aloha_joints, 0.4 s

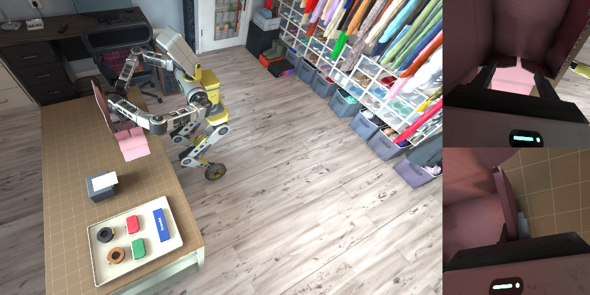R joints 96 41 -101 102 -105 71 -118, 513 -158 22, 34 2 -94, 6 -100 0, 9. L joints 102 23 -96 83 101 -89 -29, 490 80 90, 1 0 -100, -100 -2 -1, 80. Torso joints 224. Base. Camera 389 1099 1104, -29 -53 -80, -91 41 6
[1.779, 0.397, -1.678, 1.447, 1.758, -1.561, -0.507, 0.73, 1.668, 0.714, -1.767, 1.786, -1.831, 1.247, -2.063, 0.09, 0.224, 0.000, 0.000, 0.000]

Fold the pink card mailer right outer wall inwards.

[1.819, 0.516, -1.669, 1.527, 1.782, -1.605, -0.236, 0.68, 1.650, 0.716, -1.780, 1.788, -1.858, 1.224, -2.053, 0.08, 0.223, 0.000, 0.000, 0.000]
